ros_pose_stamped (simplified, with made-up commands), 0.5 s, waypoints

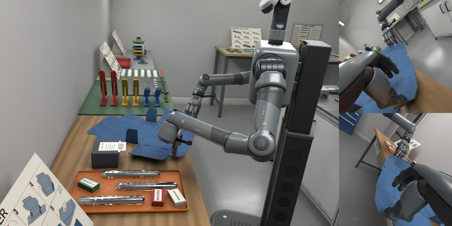R 404 -177 48, 6 33 -94, 11 94 34, 52, tips 17 12 124, 27 80 125, 6 80 125, -16 80 121. L 415 203 50, 4 -34 -94, -6 94 -34, 53, tips 16 -11 124, 27 -80 125, 6 -80 124, -16 -81 121. Base. Camera 174 1364 693, 22 -90 -37, -97 -26 5
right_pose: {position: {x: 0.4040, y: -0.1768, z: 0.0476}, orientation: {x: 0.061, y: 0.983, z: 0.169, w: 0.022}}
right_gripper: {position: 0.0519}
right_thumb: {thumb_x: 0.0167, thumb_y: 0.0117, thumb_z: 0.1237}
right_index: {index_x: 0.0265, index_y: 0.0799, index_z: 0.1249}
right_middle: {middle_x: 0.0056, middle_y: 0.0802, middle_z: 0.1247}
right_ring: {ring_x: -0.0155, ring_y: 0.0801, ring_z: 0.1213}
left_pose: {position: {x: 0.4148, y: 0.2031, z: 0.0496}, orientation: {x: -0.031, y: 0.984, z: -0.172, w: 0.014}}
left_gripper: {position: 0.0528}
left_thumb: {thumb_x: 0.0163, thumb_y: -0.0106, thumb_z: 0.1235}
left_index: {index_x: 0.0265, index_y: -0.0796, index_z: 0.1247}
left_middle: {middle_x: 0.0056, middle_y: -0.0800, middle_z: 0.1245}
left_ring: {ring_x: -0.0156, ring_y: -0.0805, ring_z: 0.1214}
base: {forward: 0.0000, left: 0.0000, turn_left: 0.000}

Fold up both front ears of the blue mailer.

right_pose: {position: {x: 0.4048, y: -0.1485, z: 0.0653}, orientation: {x: 0.059, y: 0.996, z: 0.068, w: 0.022}}
right_gripper: {position: 0.0411}
right_thumb: {thumb_x: 0.0196, thumb_y: 0.0293, thumb_z: 0.1214}
right_index: {index_x: 0.0265, index_y: 0.0807, index_z: 0.1249}
right_middle: {middle_x: 0.0056, middle_y: 0.0797, middle_z: 0.1247}
right_ring: {ring_x: -0.0159, ring_y: 0.0799, ring_z: 0.1213}
left_pose: {position: {x: 0.4151, y: 0.1835, z: 0.0696}, orientation: {x: -0.029, y: 0.997, z: -0.070, w: 0.021}}
left_gripper: {position: 0.0338}
left_thumb: {thumb_x: 0.0205, thumb_y: -0.0325, thumb_z: 0.1205}
left_index: {index_x: 0.0265, index_y: -0.0798, index_z: 0.1244}
left_middle: {middle_x: 0.0056, middle_y: -0.0803, middle_z: 0.1250}
left_ring: {ring_x: -0.0158, ring_y: -0.0804, ring_z: 0.1214}
base: {forward: -0.0001, left: 0.0000, turn_left: 0.000}
